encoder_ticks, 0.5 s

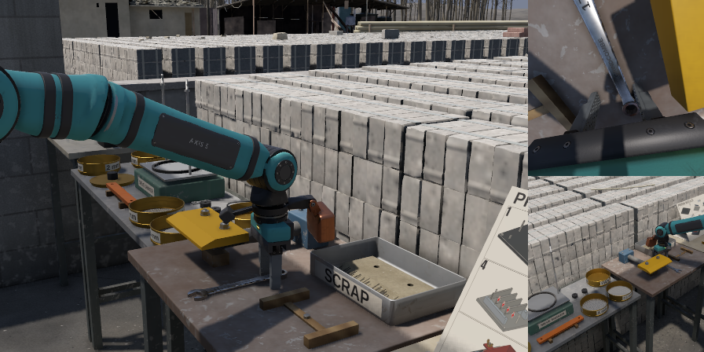R joints -14 11 102 0 67 21, 725 170 14, 0 0 -100, 11 99 0, 53. Camera 252 -833 511, 40 88 -25, 91 -42 -1
1885,2176,3206,2048,2807,2286,53

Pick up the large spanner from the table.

1884,2176,3207,2047,2808,2287,0
